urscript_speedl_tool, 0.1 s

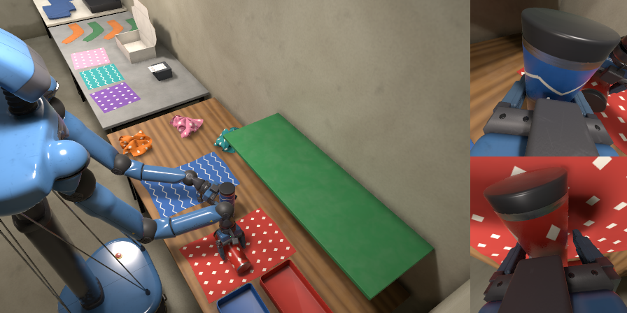R 16 1317 712, 16 95 -26, 85 0 52, 94. L 2 1252 914, 85 31 -42, -44 0 -90, 77. Base. Camera 1348, 1 72 70, 100 -2 0

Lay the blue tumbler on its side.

speedl(in_tool([-0.013, -0.005, -0.033, 0.00, 0.00, 0.00]), a=5) # right
rq_move(0) # right
speedl(in_tool([0.052, 0.004, -0.069, -0.01, -0.14, -0.04]), a=5) # left
rq_move(62) # left
set_base([0.000, 0.000, 0.00])
